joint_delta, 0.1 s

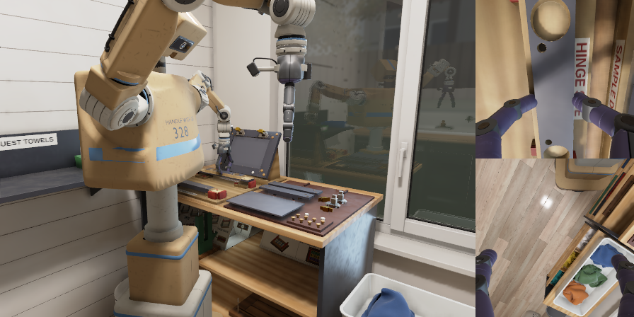R joints 143 17 -126 82 -84 50 52, 404 -243 1242, 0 0 -100, 0 100 0, 126, tips 0 -74 146, 0 74 147. L joints 40 116 -94 96 -37 15 -43, 53 666 928, 0 -1 -100, 49 87 -1, 37, tips 0 27 145, 0 -27 146. Torso joints 586. Base. Camera 420 -899 1310, -18 96 -19, 98 18 0

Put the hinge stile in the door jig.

Ri500500500 L502488487492512495502485t500486496i500521493 B500500500
